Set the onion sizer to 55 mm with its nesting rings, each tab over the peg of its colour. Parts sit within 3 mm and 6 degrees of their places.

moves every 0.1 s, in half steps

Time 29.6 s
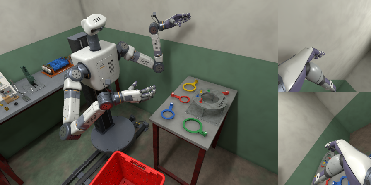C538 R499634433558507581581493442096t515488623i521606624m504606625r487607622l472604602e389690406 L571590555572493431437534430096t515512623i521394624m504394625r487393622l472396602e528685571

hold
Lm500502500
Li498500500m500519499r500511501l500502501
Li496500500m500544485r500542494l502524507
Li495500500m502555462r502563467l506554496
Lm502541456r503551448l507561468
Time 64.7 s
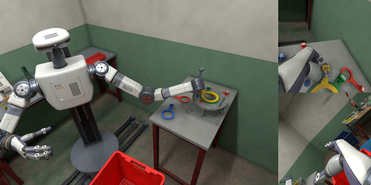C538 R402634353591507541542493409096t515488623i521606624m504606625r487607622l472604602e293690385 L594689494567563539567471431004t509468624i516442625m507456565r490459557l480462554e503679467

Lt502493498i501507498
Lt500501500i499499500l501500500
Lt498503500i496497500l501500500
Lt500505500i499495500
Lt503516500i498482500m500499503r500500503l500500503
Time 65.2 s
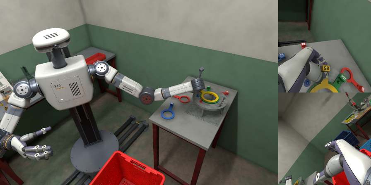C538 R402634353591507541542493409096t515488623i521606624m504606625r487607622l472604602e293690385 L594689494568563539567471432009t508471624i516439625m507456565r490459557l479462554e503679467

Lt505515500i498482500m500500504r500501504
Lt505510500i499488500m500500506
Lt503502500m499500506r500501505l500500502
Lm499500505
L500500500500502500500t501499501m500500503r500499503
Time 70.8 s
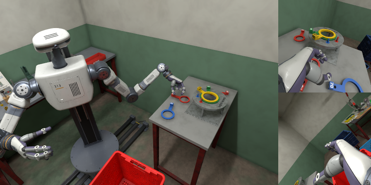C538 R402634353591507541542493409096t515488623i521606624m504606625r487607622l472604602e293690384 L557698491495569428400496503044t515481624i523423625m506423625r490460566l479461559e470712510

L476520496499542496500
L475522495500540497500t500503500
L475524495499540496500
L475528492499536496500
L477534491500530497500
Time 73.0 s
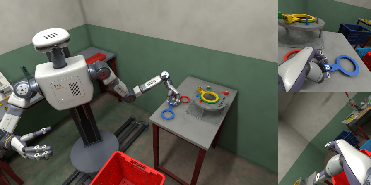C538 R402634353591507541542493409096t515488623i521606624m504606625r487607622l472604602e293690384 L547717485470569435409500542023t515473624i523435625m506437626r490460566l479461560e466713512

Lt500501500i500504500m500499500
Li500502500
Lt501487496i499504498m500507497r500500499l500500499
Lt502473492i499509497m499513495r500500497l500500497
Lt503466487i498514495m499516493l501500497
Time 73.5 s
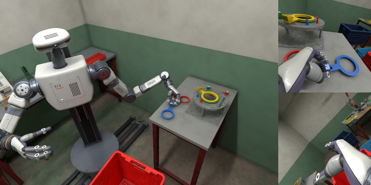C538 R402634353591507541542493409096t515488623i521606624m504606625r487607622l472604602e293690384 L547716485470570435409500542019t515471624i524437625m506437625r490460564l479461558e466713512

Lm499516493r500500497
Li498515494r500500497l501499497
Lm499517492l501501498
hold
hold
hold
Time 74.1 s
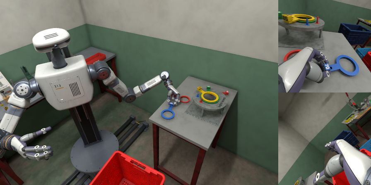C538 R402634353591507541542493409096t515488623i521606624m504606625r487607622l472604602e293690384 L547716485470570435409500542018t515471624i524438625m505438625r491460561l480462555e466713512

hold
hold
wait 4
L501478502494500505500
L504456502488500507500
L516438500485500507500
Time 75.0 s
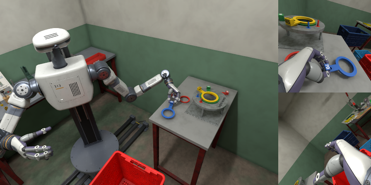C538 R402634353591507541542493409096t515488623i521606624m504606625r487607622l472604602e293690384 L547711485468565431409500542018t515471624i524438625m505438625r491460561l480462555e467713512

L524438498487500506500e539476510
L522456498e529480513
hold
hold
hold
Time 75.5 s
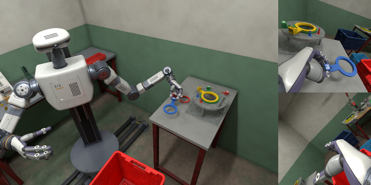C538 R402634353591507541542493409096t515488623i521606624m504606625r487607622l472604602e293690384 L550704485467562429409500542018t515471624i524438625m505438625r491460561l480462555e473709514

L503468500500488500500
L506436501500476500500
L508420501500466500500
L512428498500462500500
L516438497500458500500
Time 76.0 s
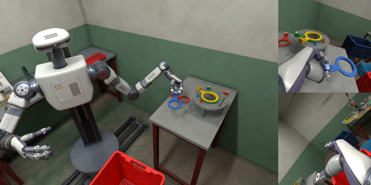C538 R402634353591507541542493409096t515488623i521606624m504606625r487607622l472604602e293690384 L553690484484562423402500519018t515471624i524438625m505438625r491460561l480462555e473709513

L520450496500458500500
L522460498500458500500
L522466495500458500500
L522470495499458498500
L523474494502458499500
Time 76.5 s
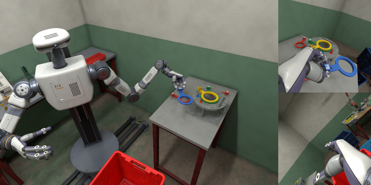C538 R402634353591507541542493409096t515488623i521606624m504606625r487607622l472604602e293690384 L559680483513562423401500484018t515471624i524438625m505438625r491460561l480462555e473711509

L525478495502458499500
L526480494502458499500
L525482493500458500500
L525486493500458500500
L526488491500458500500
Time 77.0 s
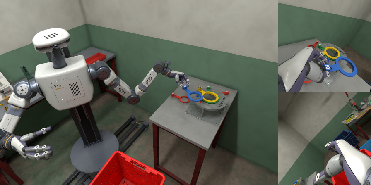C538 R402634353591507541542493409096t515488623i521606624m504606625r487607622l472604602e293690384 L567676482539563433413500450018t515471624i524438625m505438625r491460561l480462555e474711504

L528492493502458499500
L528494493502458499500
L528496493500458500500
L529500492500458500500
L529504492501458502500
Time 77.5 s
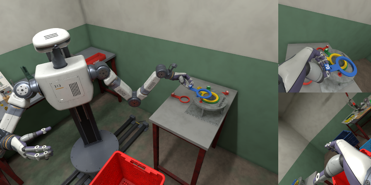C538 R402634353591507541542493409096t515488623i521606624m504606625r487607622l472604602e293690384 L575675481559564451436501423018t515471624i524438625m505438625r491460561l480462555e477710496

L529508492503458500500
L529512492503458500500
L529518492500460500500
L526526491500464500500
L521534494500472500500
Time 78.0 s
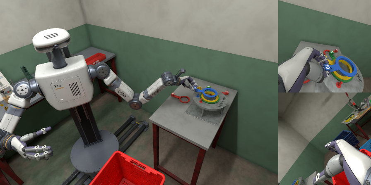C538 R402634353591507541542493409096t515488623i521606624m504606625r487607622l472604602e293690384 L582680480572565474464501407018t515471624i524438625m505438625r491460561l480462555e481708486

L512536496500482500500e494504489
L506526498500490500500
hold
hold
hold
hold
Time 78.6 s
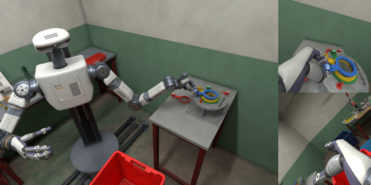C538 R402634353591507541542493409096t515488623i521606624m504606625r487607622l472604602e293690384 L583684480573565478471501404018t515471624i524438625m505438625r491460561l480462555e480709485

L500500500501502504500
L502502499
L503506500501500504500
L500512500500500500500
L500514500499500496500
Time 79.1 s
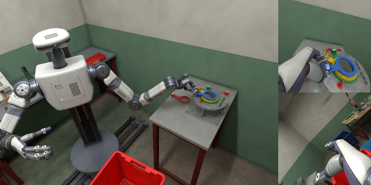C538 R402634353591507541542493409096t515488623i521606624m504606625r487607622l472604602e293690384 L583686480571567478470501405018t515471624i524438625m505438625r491460561l480462555e481708484

L498514501498500494500
L498510501498500494500
L498510501498500494500
L497510500499500493500
L497508500
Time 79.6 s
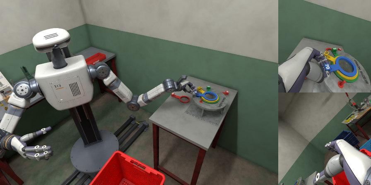C538 R402634353591507541542493409096t515488623i521606624m504606625r487607622l472604602e293690384 L583689480574563477470502405018t515471624i524438625m505438625r491460561l480462555e477711485

L498504501
L500500500499500498500
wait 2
L500500500t501483495i499507498m500508497l499500500
Lt501500500i500501500m500501500l500500501
Lt500502500i500498500m500498500l501500500
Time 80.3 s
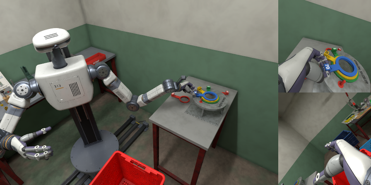C538 R402634353591507541542493409096t515488623i521606624m504606625r487607622l472604602e293690384 L583689480575562477470501405020t515472624i524437625m504438625r491460561l479462555e476711485

Lt500504500i500496500m500496500l501500500
Lt500509499i500489500m500489500r500500501l500500501
Lt500513499i500486500m501485500r500500502l500500503
Lt500509500i500490500m501489500r499499504
Lt500503500m501495500l500499503
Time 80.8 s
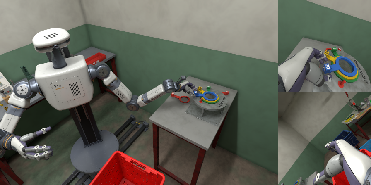C538 R402634353591507541542493409096t515488623i521606624m504606625r487607622l472604602e293690384 L583689480575562477470501405047t515485624i524423625m505423625r490460563l479462557e476711485

Lm501499500r500500502l500500501
Lr500500502l500499501
L498484501500498503500
L498454504502498506500
L504430507504494512500e558458492
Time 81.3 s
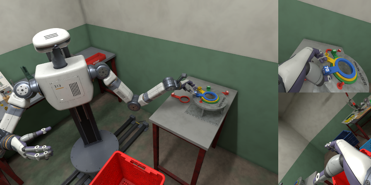C538 R402634353591507541542493409096t515488623i521606624m504606625r487607622l472604602e293690384 L583684480574564478471501404047t515484624i524423625m506422625r490460566l479461559e479710484

L513426510506490521500e578436488
L527440511506486529500
L537466514505486532500
L537492514506486529500
L533506512505488525500
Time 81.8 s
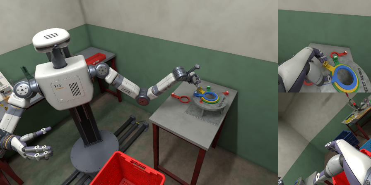C538 R402634353591507541542493409096t515488623i521606624m504606625r487607622l472604602e293690384 L589675484559580489482501402047t515484624i524423625m506422625r490460566l479461559e496694481

L525508508504492517500
L514506504502496509500
hold
L500500500
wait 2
Lt500503501i499496501m500504498
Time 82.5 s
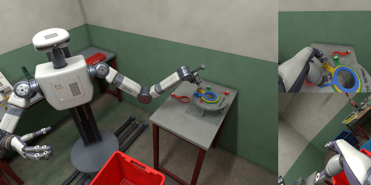C538 R402634353591507541542493409096t515488623i521606624m504606625r487607622l472604602e293690384 L592676484554584492484501401047t515484624i524422625m506422625r490460566l479461559e499689480

Lt500511502i497486502m499520488
Lt500521500i495478500m499528472
Lt500522498i494479498m500527459
Lt500517497i494486497m501515467
hold
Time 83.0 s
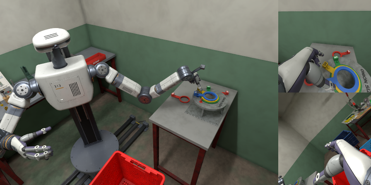C538 R402634353591507541542493409096t515488623i521606624m504606625r487607622l472604602e293690384 L592676484555583492484501401069t515510623i516395624m506456581r490460566l479461559e499689480

Lm500502493
Lm500500495
Lt500501500m500499496
hold
B498503499
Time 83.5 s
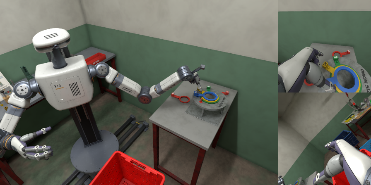C538 R402634353591507541542493409096t515488623i521606624m504606625r487607622l472604602e293690384 L592676484555583492484501401073t515513623i515394624m506456575r490460566l479461559e499689480

B495510496
B490519492
B484527488
B479535485
B475542482
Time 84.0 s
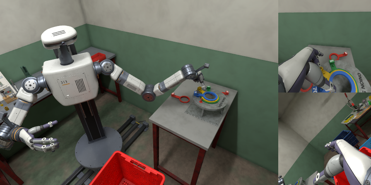C538 R405634364592506538538493408096t515488623i521606624m504606625r487607622l472604602e298690397 L600676488554583490481501402073t515512623i515394624m506456575r490460566l479461559e506689486

B470548479
B466553477
B463557475
B461558474
B459558473
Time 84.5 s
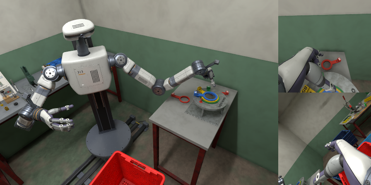C538 R415634389595507530530493405096t515488623i521606624m504606625r487607622l472604602e310690430 L620676495553583485472501404073t515512623i515394624m506456575r490460566l479461559e525689501

B457557473
B458554474
B459552476
B461548477
B464542479
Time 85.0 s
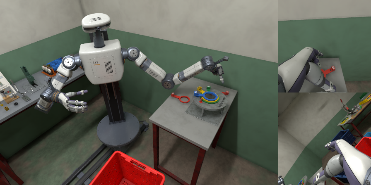C538 R424634417598507521521493403096t515488623i521606624m504606625r487607622l472604602e324690467 L638676504551584480464501407073t515512623i515394624m506456575r490460566l479461559e545689518

B468535482
B473529486
B480522489
B486514492
B493507496
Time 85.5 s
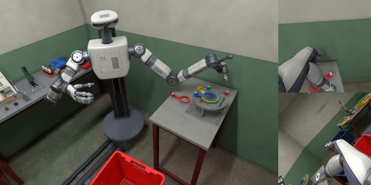C538 R429634430598507516517493402096t515488623i521606624m504606625r487607622l472604602e331690487 L646676508550584478459501409073t515512623i515394624m506456575r490460566l479461559e555689527

hold
hold
hold
hold
hold
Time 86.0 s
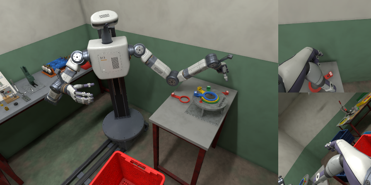C538 R428634430598507517517493402096t515488623i521606624m504606625r487607622l472604602e331690488 L645676508551583478459501409073t515512623i515394624m506456575r490460566l479461559e555689527

hold
hold
L508522501504496507500t500486502i500507502
L520548502507490518500t500483502i500511502
L531572503510486528500t500485501i500512501
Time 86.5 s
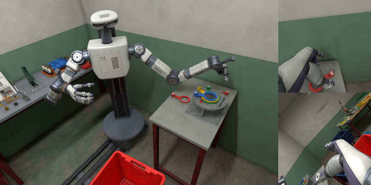C538 R428634430598507517517493402096t515488623i521606624m504606625r487607622l472604602e332690488 L648682508545588483463500407054t515499625i515404626m506456575r490460566l479461559e556688526

L534582503510486531500t500489500i500511500
L532588505510486531500t500489500i500510500
L531588506509486526500t500494500i500511500
L524580504505490519500t500495500i500509500
L516566500503494510500i500504500
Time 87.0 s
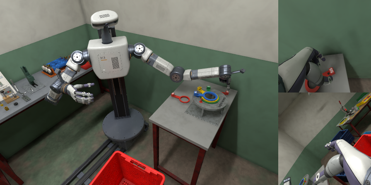C538 R428634430598507517517493402096t515488623i521606624m504606625r487607622l472604602e332690488 L654703509526596492473500404035t515487625i515420626m506456575r490460566l479461559e561678522

L507540499501498504500i500502500
Lt501488498i501512498m500500497r500500498l500500499
Lt500497499i500505499m500500499r500500499l500500501
Lt500502500i500498500r500500501l500500501
Lm500500502r500500501
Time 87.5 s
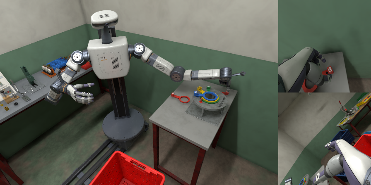C538 R428634430598507517517493402096t515488623i521606624m504606625r487607622l472604602e332690488 L655706509525596493474500404029t515484624i515423625m506456573r490460566l479461560e561676522

Lm500500501
L502514499t500496500i500504500
L504536499t501485498i501515498m500500498r500500498l500500498
L506552498t500494500i500505500m501500500r500501500l500500499
L507552499t501485497i501514497m500500498r500500498l501500498
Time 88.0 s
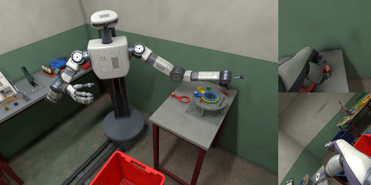C538 R428634430598507517517493402096t515488623i521606624m504606625r487607622l472604602e332690488 L656713509525597493474500404018t516476624i516430625m506456573r490460565l478461559e561677522

L504538499t499506501i499494501m500500501r500500501l501500501
hold
L500504500i499490501
Li500497500
Li500499500
Lt501493500i500504500
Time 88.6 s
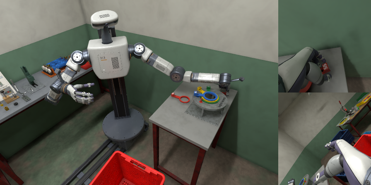C538 R428634430598507517517493402096t515488623i521606624m504606625r487607622l472604602e332690488 L656716509525597493474500404026t515481624i515425625m506456574r490460566l479461560e561677522

Lt501493500
Lt500494500i500504500
Lt500496500i500504500
Lt500496500i500504500
Lt500496500i500504500
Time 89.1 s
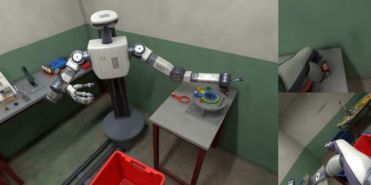C538 R428634430598507517517493402096t515488623i521606624m504606625r487607622l472604602e332690488 L656716509525596493474500404015t515473625i515431625m506456574r490460566l479461560e561677522

Lt500496500i500504500
Lt500496500i500504500
Lt500496500i500504500
Lt500494498i500505498
Lt501482494i502518494m500500498r500500498l500500498
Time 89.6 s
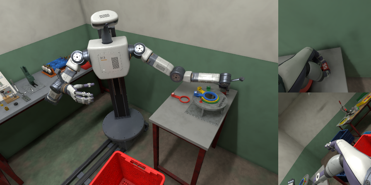C538 R428634430598507517517493402096t515488623i521606624m504606625r487607622l472604602e332690488 L656716509525596493474500404009t515469624i515434625m506456574r490460566l479461560e561677522

Lt503471487i505528488m500500497r500500497
Lt504469486i506531487m500500497l501500497
Lt504469486m500500497r500500497
Li506531486m500500497r500500497l501500497
Lm500500497r500500497
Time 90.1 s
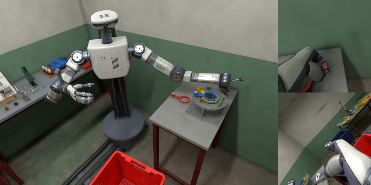C538 R428634430598507517517493402096t515488623i521606624m504606625r487607622l472604602e332690488 L656716509525596493474500404007t516467624i515435625m506456569r490460561l479461555e561677522

Lm500500497r500500497l500500498
Lm500500497r500500497l500500498
Ll501501500
hold
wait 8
L500478497502500509500
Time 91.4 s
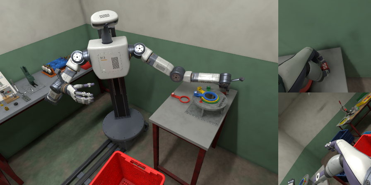C538 R428634430598507517517493402096t515488623i521606624m504606625r487607622l472604602e332690488 L656716509525597493474500404007t516467624i515435625m506456566r491460559l480462554e561677522

L499454496505500516500
L491434492505502519500
L480436488504502515500
L483456488
L492480494
